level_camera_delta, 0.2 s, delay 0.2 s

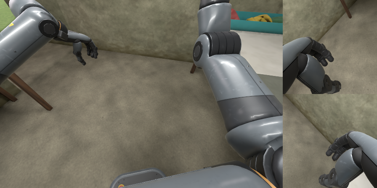R 236 83 609, 0 100 1, 2 -1 100, 46, tips 16 15 124, 26 78 125, 6 78 125, -13 40 67. L -242 291 457, 1 100 0, -47 0 -88, 47, tips 17 -15 123, 26 -78 124, 6 -78 125, -15 -79 121. Base. Head -10 50. Camera 1229, 0 77 64, 100 0 0

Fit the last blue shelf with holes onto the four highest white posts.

R500499499500500500501t500500500i500500501m500500500r500500500 L500499499500500500500t500501500i500500500m500500500r500500500 B407502478
